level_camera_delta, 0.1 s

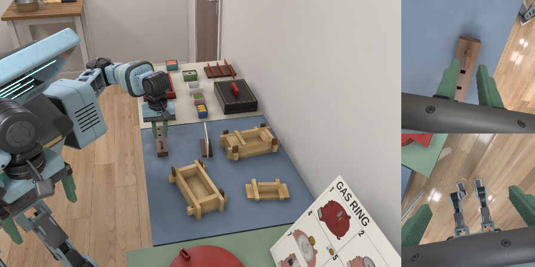R -295 529 455, 0 100 0, -58 0 -82, 110. L -150 788 1057, 0 100 0, -98 0 -19, 26. Base. Camera 878, 0 60 80, 100 0 0

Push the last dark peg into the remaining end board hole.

R500500500 L501506500500500500500 B500500500
